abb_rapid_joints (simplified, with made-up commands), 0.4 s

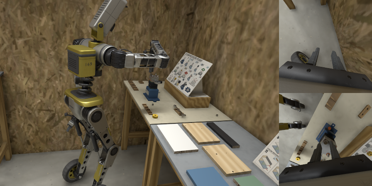R joints 87 21 -76 80 85 -103 128, 502 -83 1022, 0 0 -100, 94 33 0, 26. L joints 9 18 -121 30 44 -32 22, 19 359 420, -22 40 -89, 83 56 4, 40. Torso joints 426. Base. Camera -707 -1142 1448, 67 64 -36, 72 -69 11
T_ROB_R: MoveAbsJ [87.1,20.8,-75.6,79.6,84.6,-102.7,128.4], v10, fine, tool0;
T_ROB_R: g_MoveTo 26.4;
T_ROB_L: MoveAbsJ [9.1,18.0,-121.2,29.7,44.0,-32.3,22.4], v10, fine, tool0;
T_ROB_L: g_MoveTo 39.7;
Set_torso [425.8];
Set_base [0.0,0.0,0.0];

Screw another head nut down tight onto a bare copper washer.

T_ROB_R: MoveAbsJ [90.2,31.0,-77.4,90.9,90.0,-102.8,98.1], v150, fine, tool0;
T_ROB_L: MoveAbsJ [8.9,17.7,-121.1,29.0,44.3,-32.1,21.9], v10, fine, tool0;
